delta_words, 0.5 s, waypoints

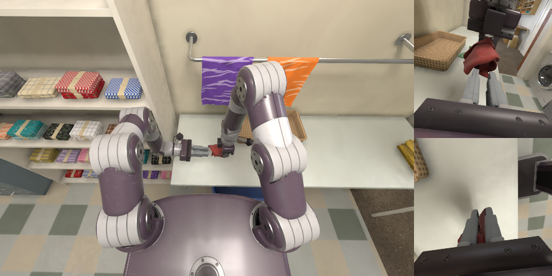R 92 731 378, 0 100 -1, -1 -1 -100, 13. L -4 717 378, 99 17 0, 0 -3 -100, 17. Base. Head 0 57. Camera 875, 0 84 54, 100 0 0

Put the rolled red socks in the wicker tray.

R right 0 tipaway 0 close 6 L left 33 near 6 tipnear 6 ccw 1 tipleft 2 open 12 B500500500
